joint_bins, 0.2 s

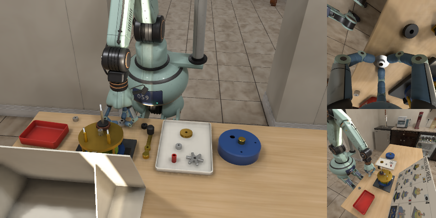R joints -1 15 119 -1 34 -5, 388 6 5, -1 -1 -100, 99 12 -1, 31, tips 0 -24 133, 20 11 133, -20 11 133. Torso joints 158. Base. Camera 1197 334 661, -80 -18 -57, -22 98 0

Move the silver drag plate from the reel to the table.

128 130 128 128 126 128 28 128 128 128 129 129 129 127 128 129 128 128 128 128
